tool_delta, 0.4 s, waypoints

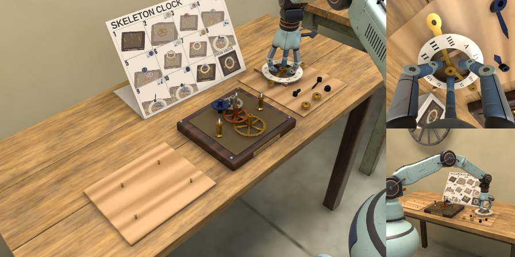R 279 725 1123, -1 100 0, -31 0 -95, 36, tips 0 -26 147, 22 13 147, -23 13 147. Base. Camera 758, -2 66 75, 100 3 0

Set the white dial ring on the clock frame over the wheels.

R500500501500500500488t500505500i495497500m506497500 B500500500
